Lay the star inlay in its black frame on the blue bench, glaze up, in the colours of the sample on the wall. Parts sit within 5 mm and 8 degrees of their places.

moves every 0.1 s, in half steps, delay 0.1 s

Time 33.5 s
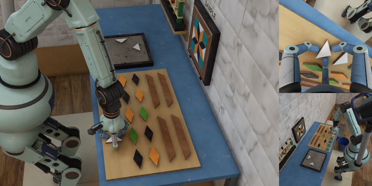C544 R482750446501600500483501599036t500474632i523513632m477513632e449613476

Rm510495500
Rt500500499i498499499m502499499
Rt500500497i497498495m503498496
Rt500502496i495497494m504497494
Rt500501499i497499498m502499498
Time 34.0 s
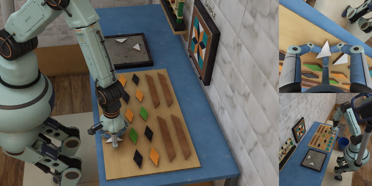C544 R482750445501600500483501599025t500479632i518510632m482510632e449612476

Ri498499499
hold
hold
R500490500
R500480504
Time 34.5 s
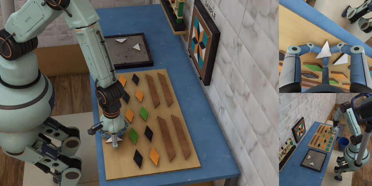C544 R482749446501600500483500599025t500479632i518510632m482510632e449613476

R500474520
R501472541
R505470568
R505472588
R506480600501500502500i498498499
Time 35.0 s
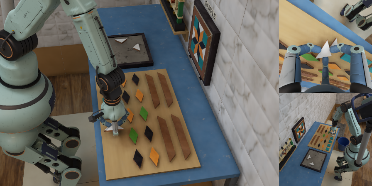C544 R483742457501600499483501599025t500479632i518510632m482510632e446607483

R507488607t500502499
R505496608i497498498m503498498
R505500608t500503498
R506500609i496497498
R506500609
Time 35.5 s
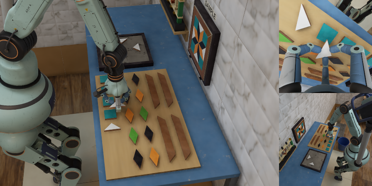C544 R484740485501600499484501599025t500480631i518510632m482510631e444602498

R507500607
R508500604
R507500607
R507500607
R505500608
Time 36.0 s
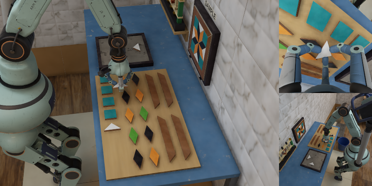C544 R486740515501600499484501599025t500480631i518509632m482510631e443602511

R505500608
R507500607
R507500607
R507500607
R507502607
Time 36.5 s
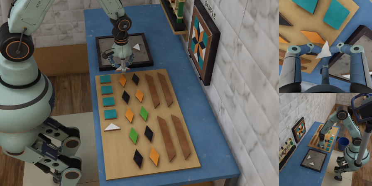C544 R488740544501600499484501599025t500480631i518509632m482510631e444604524

R505504599
R506508590
R505512574
R502516558
R501516537
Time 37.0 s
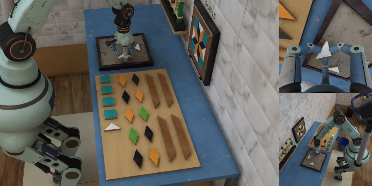C544 R489742568501600500484500599025t500480631i518509632m482510631e446610536

R500512520
R501504508
hold
hold
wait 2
R502514499
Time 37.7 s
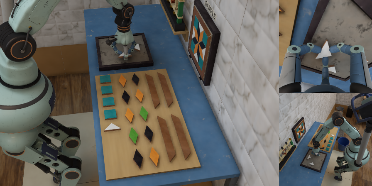C544 R489744572501600500484500599025t500480631i518509632m482510631e448612539

R502526499500502500500
R500522500
hold
hold
hold
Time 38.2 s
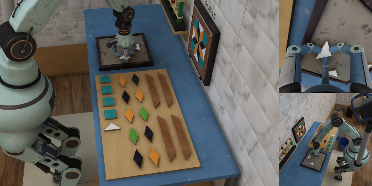C544 R490748572501600500484500599025t500480631i518509632m482510631e449615541

Rt500502499i497498498m502498499
Rt500501500i499499500m501499500
Rt500499500i501501500m499501500
Rt500497500i503502500m497502500
Rt500496500i504502500m496502500
hold
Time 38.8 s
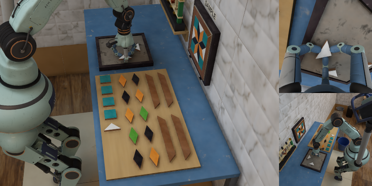C544 R490748572501600500484500599027t500478631i519510632m481511632e449615541

Rt500497500i503501500
Rt500498500i502501500m499501500
Rt500498501i501501500
hold
R500498500m499501501
R500490500
R500482496
